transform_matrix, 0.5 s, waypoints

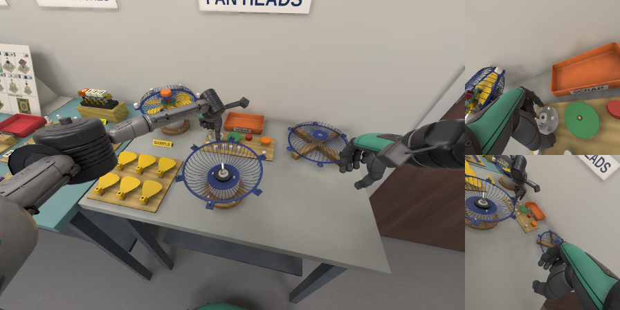R 427 -174 172, 0 0 -100, 90 43 0, 30, tips 15 24 125, 21 69 126, 4 70 126, -12 70 122, -27 72 109. L 673 223 26, 0 -1 -100, -88 -48 0, 40, tips 15 -9 124, 15 -85 126, 6 -44 74, -10 -40 66, -21 -39 60. Base. Head 13 42. Camera 110 19 513, 68 17 -72, 22 -97 -1
right matrix: -0.426 0.905 -0.003 0.427 0.905 0.426 -0.001 -0.174 0.000 -0.003 -1.000 0.172; gripper: 0.030; thumb: 0.015 0.024 0.125; index: 0.021 0.069 0.126; middle: 0.004 0.070 0.126; ring: -0.012 0.070 0.122; little: -0.027 0.072 0.109
left matrix: 0.477 -0.879 0.001 0.673 -0.879 -0.477 -0.006 0.223 0.005 0.002 -1.000 0.026; gripper: 0.040; thumb: 0.015 -0.009 0.124; index: 0.015 -0.085 0.126; middle: 0.006 -0.044 0.074; ring: -0.010 -0.040 0.066; little: -0.021 -0.039 0.060
base: 0.000 0.000 0.000
head: 0.226 0.734

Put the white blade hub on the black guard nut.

right middle: 0.004 0.070 0.125; ring: -0.012 0.070 0.121
left matrix: 0.477 -0.879 -0.001 0.673 -0.879 -0.477 0.001 0.223 -0.001 0.000 -1.000 0.027; gripper: 0.034; thumb: 0.015 -0.013 0.124; index: 0.015 -0.081 0.126; middle: 0.006 -0.044 0.075
